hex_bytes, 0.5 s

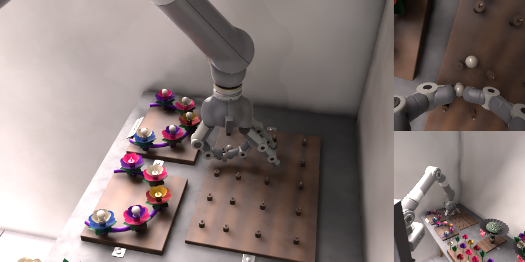R 64 735 856, 0 100 0, 100 0 3, 9, tips 0 -17 158, 30 116 164, 0 15 160, -30 115 164. Base. Camera 1565, 0 61 79, 100 0 0

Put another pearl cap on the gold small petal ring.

54054C66980780093BFFF80080080080076285F800800800800764865800800800
